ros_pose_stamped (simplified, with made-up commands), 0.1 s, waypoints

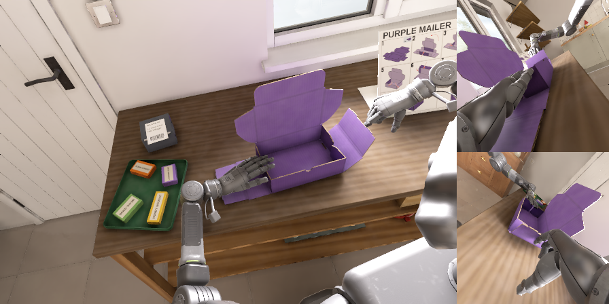R 497 -294 88, 6 20 -98, 26 94 21, 68, tips 15 -13 123, 15 98 125, 6 43 74, -10 40 66, -21 39 59. L 516 117 -9, -2 -63 -77, -15 77 -62, 29, tips 56 -104 74, 27 -143 97, 4 -153 102, -18 -145 97, -40 -122 85. Base. Camera 37 274 770, 65 -12 -75, -33 -93 -14
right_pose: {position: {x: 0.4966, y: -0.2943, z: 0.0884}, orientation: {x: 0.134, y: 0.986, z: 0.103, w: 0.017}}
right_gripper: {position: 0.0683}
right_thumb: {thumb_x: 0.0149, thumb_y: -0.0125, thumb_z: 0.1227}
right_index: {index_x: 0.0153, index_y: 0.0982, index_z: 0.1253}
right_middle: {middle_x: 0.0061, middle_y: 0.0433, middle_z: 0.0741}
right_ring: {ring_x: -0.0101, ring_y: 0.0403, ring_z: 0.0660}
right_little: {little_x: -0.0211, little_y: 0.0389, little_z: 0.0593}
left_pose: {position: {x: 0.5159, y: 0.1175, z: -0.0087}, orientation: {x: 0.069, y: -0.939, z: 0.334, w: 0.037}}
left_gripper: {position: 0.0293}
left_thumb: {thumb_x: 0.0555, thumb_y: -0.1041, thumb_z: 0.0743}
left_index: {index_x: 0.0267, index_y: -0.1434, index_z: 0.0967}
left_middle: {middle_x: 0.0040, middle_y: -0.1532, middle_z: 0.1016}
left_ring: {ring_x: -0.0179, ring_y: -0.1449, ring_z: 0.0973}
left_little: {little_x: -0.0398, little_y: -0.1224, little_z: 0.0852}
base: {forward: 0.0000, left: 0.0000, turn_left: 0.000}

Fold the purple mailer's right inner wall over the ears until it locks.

right_pose: {position: {x: 0.4977, y: -0.2902, z: 0.0893}, orientation: {x: 0.134, y: 0.986, z: 0.102, w: 0.016}}
right_gripper: {position: 0.0639}
right_thumb: {thumb_x: 0.0149, thumb_y: -0.0055, thumb_z: 0.1242}
right_index: {index_x: 0.0153, index_y: 0.0955, index_z: 0.1261}
right_middle: {middle_x: 0.0061, middle_y: 0.0433, middle_z: 0.0740}
right_ring: {ring_x: -0.0101, ring_y: 0.0403, ring_z: 0.0661}
right_little: {little_x: -0.0208, little_y: 0.0389, little_z: 0.0594}
left_pose: {position: {x: 0.5147, y: 0.1181, z: -0.0235}, orientation: {x: 0.073, y: -0.945, z: 0.317, w: 0.045}}
left_gripper: {position: 0.0151}
left_thumb: {thumb_x: 0.0554, thumb_y: -0.1041, thumb_z: 0.0743}
left_index: {index_x: 0.0277, index_y: -0.1306, index_z: 0.1093}
left_middle: {middle_x: 0.0040, middle_y: -0.1533, middle_z: 0.1014}
left_ring: {ring_x: -0.0233, ring_y: -0.1389, ring_z: 0.1032}
base: {forward: 0.0000, left: 0.0000, turn_left: 0.001}
